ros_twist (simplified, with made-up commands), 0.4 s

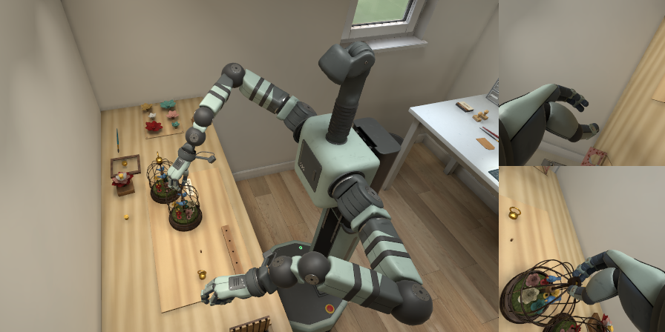R 554 -151 211, 4 -3 -100, 85 52 2, 14, tips 12 24 104, 20 50 105, 5 52 106, -9 37 47. L 531 329 303, 42 2 -91, -88 27 -40, 32, tips 12 -17 104, 20 -62 105, 6 -62 105, -8 -33 55. Base. Camera 579 656 1113, -24 -66 -71, -95 30 4

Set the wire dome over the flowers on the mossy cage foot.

right_twist: {linear: {x: -0.001, y: 0.000, z: -0.026}, angular: {x: 0.00, y: 0.00, z: 0.00}}
right_gripper: {position: 0.000}
right_thumb: {thumb_x: 0.000, thumb_y: 0.000, thumb_z: 0.000}
right_index: {index_x: 0.000, index_y: 0.000, index_z: 0.000}
right_middle: {middle_x: 0.000, middle_y: 0.000, middle_z: 0.000}
right_ring: {ring_x: 0.000, ring_y: 0.000, ring_z: 0.000}
left_twist: {linear: {x: 0.000, y: 0.000, z: 0.000}, angular: {x: 0.00, y: 0.00, z: 0.00}}
left_gripper: {position: 0.032}
left_thumb: {thumb_x: 0.000, thumb_y: 0.000, thumb_z: 0.000}
left_index: {index_x: 0.000, index_y: 0.000, index_z: 0.000}
left_middle: {middle_x: 0.000, middle_y: 0.000, middle_z: 0.000}
left_ring: {ring_x: 0.000, ring_y: 0.000, ring_z: 0.000}
cmd_vel: {linear: {x: 0.000, y: 0.000}, angular: {z: 0.000}}
